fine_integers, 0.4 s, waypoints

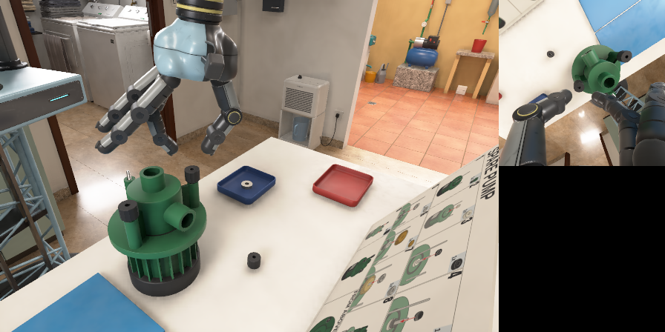R 661 -28 250, -10 -8 -99, -78 -62 13, 35, tips 0 -30 176, 30 120 161, 0 28 178, -30 125 157. Base. Camera 896 -412 467, -29 81 -51, 94 35 3
66119,-2831,24994,27259,-13146,-884,3503,0,-3014,17620,3034,11982,16127,0,2819,17822,-3034,12458,15693,0,0,0

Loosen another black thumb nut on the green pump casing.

66017,-2804,24546,27056,-13449,-920,3492,0,-2996,17622,3034,12395,15705,0,2859,17819,-3034,12433,15780,-1,0,-3
